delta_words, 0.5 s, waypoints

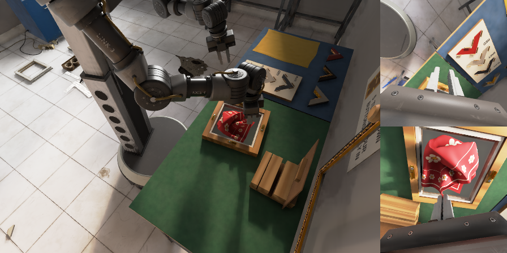R 195 661 497, 15 99 -8, 5 7 100, 2. L 124 603 788, 26 97 -3, 97 -26 1, 21. Base. Camera 741, -4 81 58, 100 5 0

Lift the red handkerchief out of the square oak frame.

R left 15 up 33 near 48 tipnear 8 ccw 28 tipleft 3 close 1 L right 34 down 11 near 93 tipnear 3 cw 11 tipright 1 open 4 B500500500
